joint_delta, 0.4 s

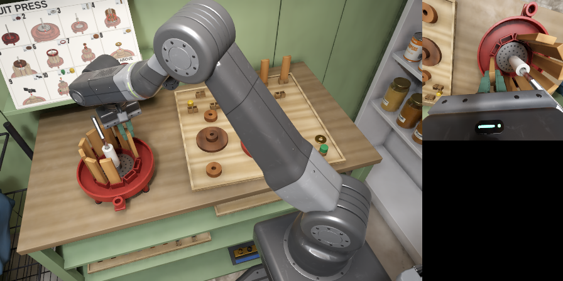R joints -48 49 65 0 66 32, 510 408 170, 0 0 -100, -29 96 0, 11. Torso joints 544. Base. Camera -163 300 833, 64 -14 -75, -27 -96 -5

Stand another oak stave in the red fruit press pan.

R500503500500499500514 B500500500
